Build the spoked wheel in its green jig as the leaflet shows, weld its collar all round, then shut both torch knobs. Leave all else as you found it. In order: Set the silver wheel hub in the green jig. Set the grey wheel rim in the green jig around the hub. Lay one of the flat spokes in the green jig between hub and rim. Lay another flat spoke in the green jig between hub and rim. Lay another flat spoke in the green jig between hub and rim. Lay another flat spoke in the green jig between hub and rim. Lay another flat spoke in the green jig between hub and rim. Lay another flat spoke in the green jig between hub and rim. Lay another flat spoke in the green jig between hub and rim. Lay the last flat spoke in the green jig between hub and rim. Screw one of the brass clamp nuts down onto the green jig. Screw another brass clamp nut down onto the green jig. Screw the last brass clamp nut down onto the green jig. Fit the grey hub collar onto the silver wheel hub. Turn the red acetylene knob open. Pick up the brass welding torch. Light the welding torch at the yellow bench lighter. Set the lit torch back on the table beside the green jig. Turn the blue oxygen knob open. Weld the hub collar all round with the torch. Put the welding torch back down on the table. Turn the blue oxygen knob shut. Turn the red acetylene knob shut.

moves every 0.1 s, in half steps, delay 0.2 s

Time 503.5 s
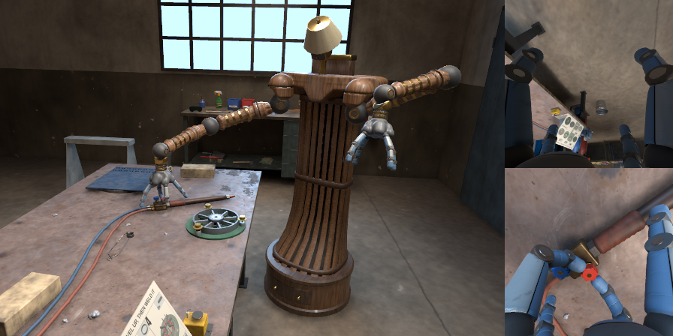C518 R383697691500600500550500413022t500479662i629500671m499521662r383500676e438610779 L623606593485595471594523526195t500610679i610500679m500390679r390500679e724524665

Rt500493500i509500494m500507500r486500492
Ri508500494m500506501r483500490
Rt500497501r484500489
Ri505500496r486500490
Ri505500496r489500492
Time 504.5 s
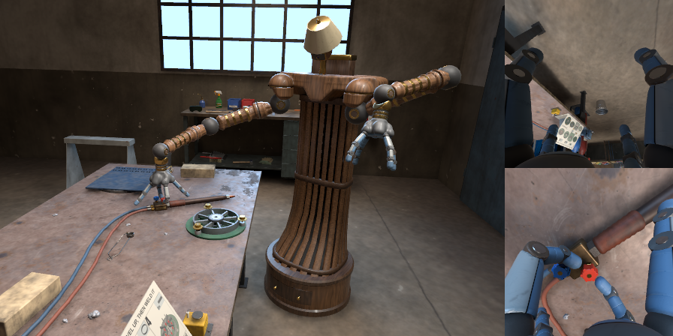C518 R383697691500600500550500413039t500470663i638500664m500529662r358500661e438610778 L623606593485595471594523526195t500610679i610500679m500390679r390500679e724524665

R500470503i504500496r495500496
R500454503i504500496r497500497
R502446501i503500497e492472501
R502452501i503500497r495500496e493472499
R502466501r495500496
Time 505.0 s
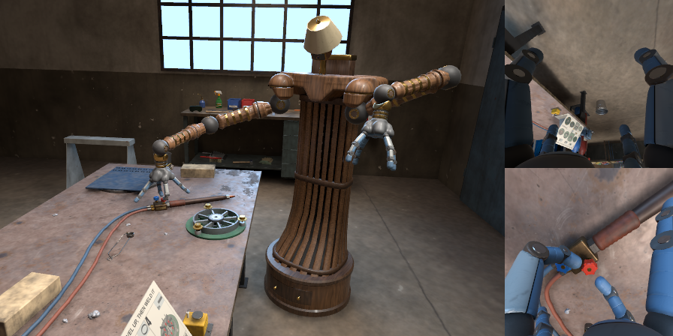C518 R383691691500600500550500413039t500470663i641500662m500529662r358500661e437607780 L623606593485595471594523526195t500610679i610500679m500390679r390500679e724524665

R500482503i503500497
Ri503500497
Ri503500497
Ri503500497
Rt500499500i510500492m500501501
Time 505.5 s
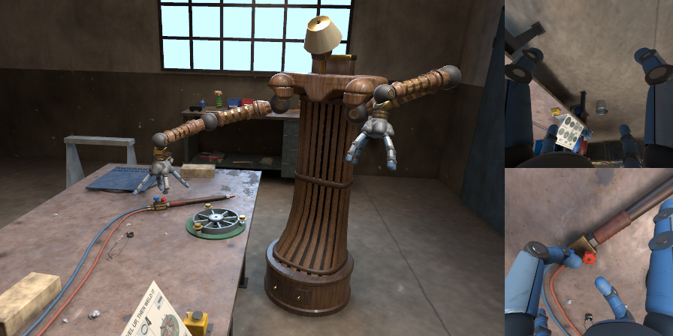C518 R383684691500600500550500413039t500470663i638500664m500529662r354500658e436603781 L623606593485595471594523526195t500610679i610500679m500390679r390500679e724524665

Rt500490507i505500496m500510508r505500504
Rt500469517i493500505m500535518r516500512
Rt500442518i476500515m500555518r528500518
Rt500435508i472500515m500567508r530500516
R502498501t500457499i481500508r522500510
Rt500476496i490500503m500528496
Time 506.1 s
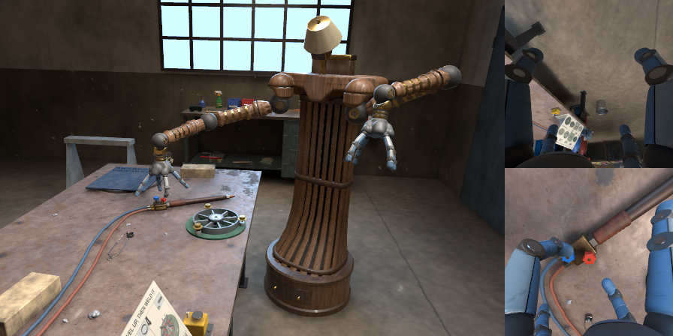C518 R383684691500600500550500413125t500426683i624500674m500571682r374500672e436603781 L623606593485595471594523526195t500610679i610500679m500390679r390500679e724524665

Ri497500500
Rr501500501
R502498501
R503498500 B500500499
R504498495 B501500498
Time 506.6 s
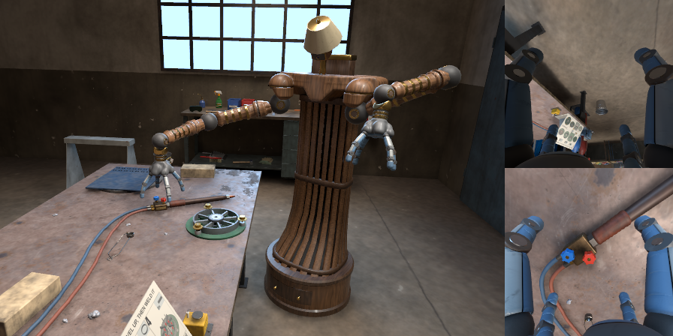C518 R383684691500600500550500413195t500390679i609500679m500609679r390500679e436603781 L623606593485595471594523526195t500610679i610500679m500390679r390500679e724524665

R507498492500498500500 B502501496
R509500489 B503501495
R510500488500498500500 B503501493
R513498485500496500500 B504501492
R516498482500496500500 B504502491
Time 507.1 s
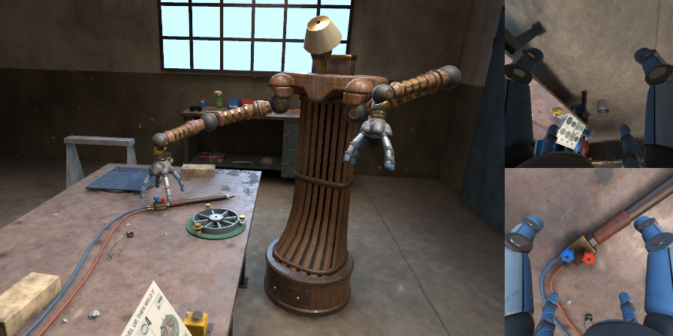C518 R384684691500600500550500413195t500390679i609500679m500610679r390500679e436603780 L621606592485595471594523525195t500610679i610500679m500390679r390500679e722524663

R518498479500496500500 B505502489
R521498476499494502500 B506502487
R521498473497494500500 B506502487
R522500469498494499500 B507503486
R525496468500494500500e502494467 B508503484
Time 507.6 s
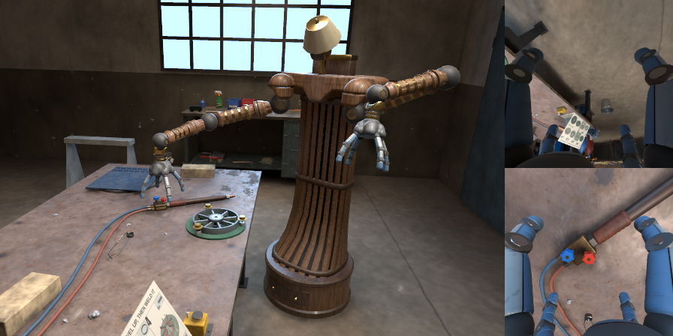C518 R384684691500600500550500413195t500390679i609500679m500610679r390500679e436604781 L612606588483595472595523521195t500610679i610500679m500390679r390500679e717524656

R526496467500494500500e502492470 B508503482
R529498464500492500500 B508503482
R530500462500492500500 B509503481
R531498461500492500500 B509503480
R531498458500492500500 B509503479
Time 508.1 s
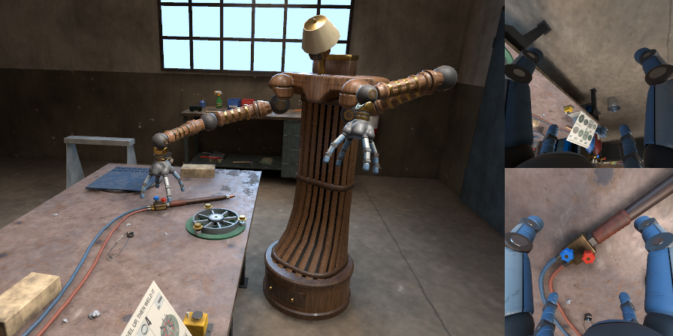C518 R384684690500600500550500413195t500390679i609500679m500610679r390500679e436603781 L599606584482595473596523515195t500610679i610500679m500390679r390500679e708524645

R534500458500492500500 B510504479
R535498456500490500500 B511504478
R535498454498490499500e506496466 B511504477
R535498454498490499500e504494461 B511504477
R535498454500492500500e506496460 B511504476
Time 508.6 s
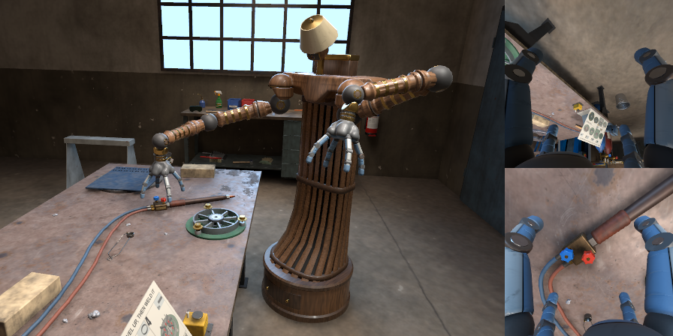C518 R384684690500600501550501414195t500390679i609500679m500610679r390500679e436604780 L582606579479595475597523507195t500610679i610500679m500390679r390500679e696524632

R539498452499492502500 B511503476
R538498453499490502500 B511504476
R536500452498490499500 B511504476
R536500452500490500500 B511504476
R536498452500490500500 B511504476
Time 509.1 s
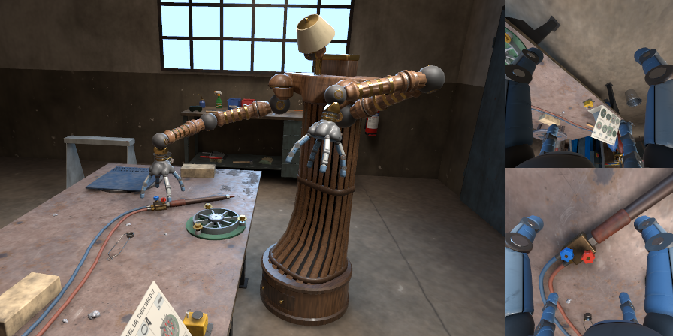C518 R384684690500600500550500413195t500390679i609500679m500610679r390500679e436603781 L562606576477595477597523498195t500610679i610500679m500390679r390500679e681524618

R536498455500490500500e504496461 L500498503 B511504476
R536498455500490500500 B511504476
R534498455498492499500 B511504477
R535498456498492499500 B510504477
R534498458500490500500 B510503478
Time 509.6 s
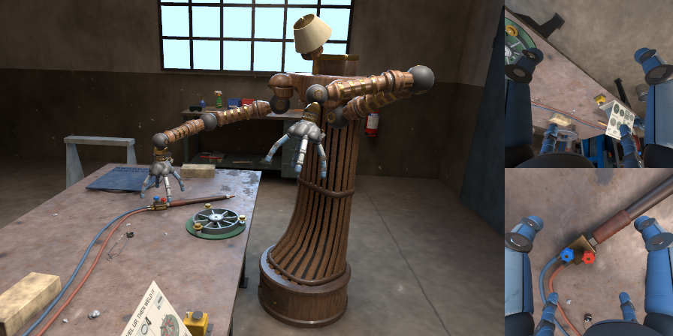C518 R384684690500600501550501413195t500390679i609500679m500610679r390500679e436603781 L542606575475595479597523489195t500610679i610500679m500390679r390500679e664524605

R533498459500490500500 B510503479
R533498459500492500500e505496467 B510503479
R531500461499494502500e502496467 B509504480
R527498463499492502500 B509504481
R529498464498492499500 B508503482
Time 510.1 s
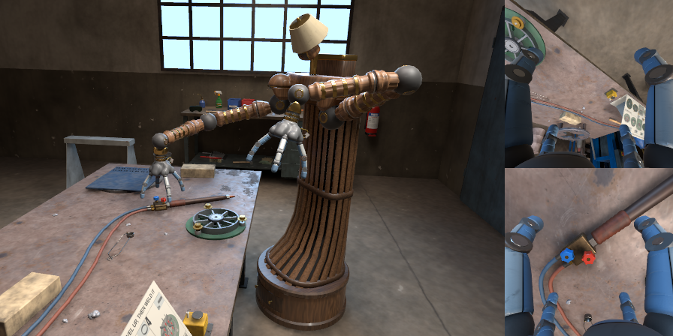C518 R384684691500600501550501413195t500390679i609500679m500610679r390500679e435603781 L523606575474595481595523481195t500610679i610500679m500390679r390500679e647524595

R526498470498494499500 B508502483
R525498471500494500500 B507502484
R521498473500494500500 B507503485
R519498474500494500500 B506503487
R520498477500496500500 B506502488
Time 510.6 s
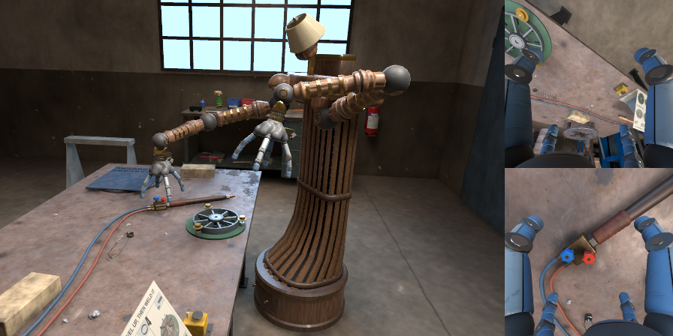C518 R384684691500600500550500413195t500390679i609500679m500610679r390500679e435604782 L509606577472595483594523475195t500610679i610500679m500390679r390500679e634524588

R518498479500496500500e503496481 B505502489
R514498483e502492483 B504502491
R512498486500496500500e503500481 B504501492
R512498489e503502484 B503501494
R508500494498498499500 B502501495
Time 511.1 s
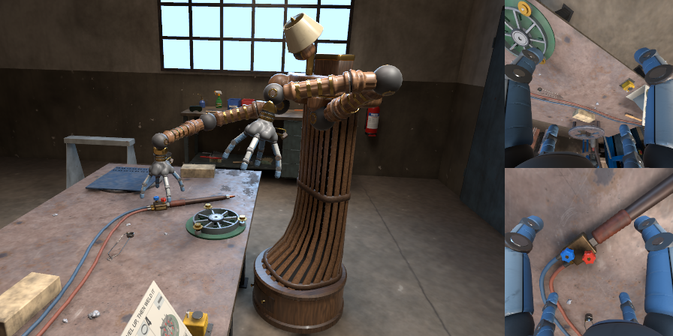C518 R383684690500600501550501413195t500390679i609500679m500610679r390500679e435603781 L500606578472595484593523471195t500610679i610500679m500390679r390500679e624524584

R507498495 B502500496
hold
R502498501
hold
hold
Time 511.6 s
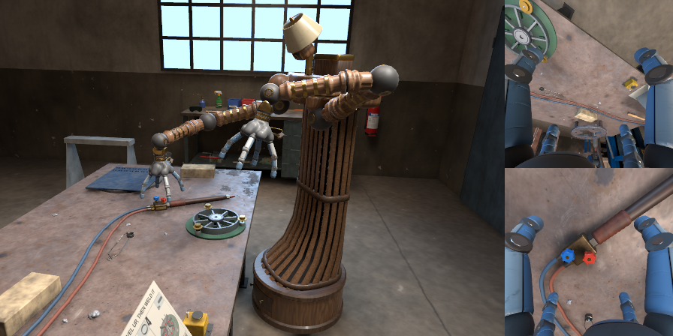C518 R383684691501600500550500413195t500390679i609500679m500610679r390500679e435603782 L497606578471595485592523469195t500610679i610500679m500390679r390500679e621524582

hold
hold
R505498504500510500500t500502500i499500500m500499500r502500500 L494510519498510499500t500498500i498500500m500502500r502500500e486530480
R506496505500524500500t500508500i493500500m500493500r508500500 L490526536498522496500t500493500i493500500m500507500r507500500e476564461
R508496507500536500500t500512500i489500500m500488500r512500500 L483544554498534493500t500488500i488500500m500512500r512500500e464590447
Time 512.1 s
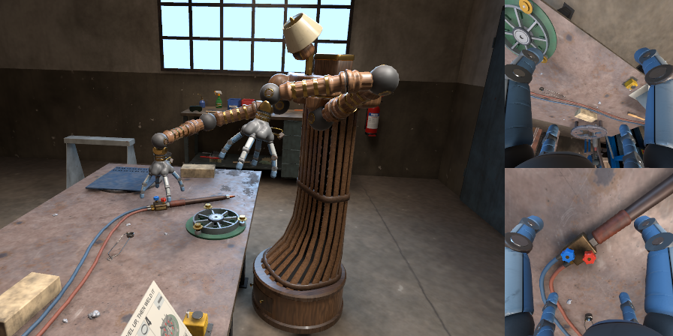C518 R384683691500600500547500412195t500391679i609500679m500609679r391500679e435603782 L496607580471595485591522466195t500609679i609500679m500391679r391500679e620526581

R511496509500546500500t500511500i489500500r511500500 L476556567498544490500t500489500i489500500m500511500r511500500e445580450
R512496510500550500500t500508499i490500499m500490499r511500499 L476562574496548489500t500492500i489500500m500511500r511500500e434548464
R511496512500550500500t500505499i490500499m500490499r511500499 L474560578495548490500t500495500i489500500m500511500r511500500e429532473
R512496510500550500500t500504500i489500500m500490500r511500500 L474558578495548490500t500495500i489500500m500511500r511500500e423528476
R512494510500550500500t500506500i488500500m500488500r512500500 L474560576496548489500t500494500i489500500m500511500r511500500e416530478
